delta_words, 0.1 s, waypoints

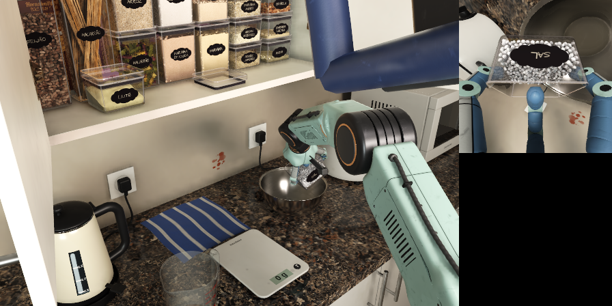R 205 556 1097, 18 71 68, -97 23 1, 78, tips 0 -58 146, 52 32 147, 19 -11 106. Camera 719, -1 43 90, 100 2 0

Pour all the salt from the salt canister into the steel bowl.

R right 7 up 3 away 9 tipnear 6 ccw 27 tipright 26 close 16t500515499i484482499m500500500
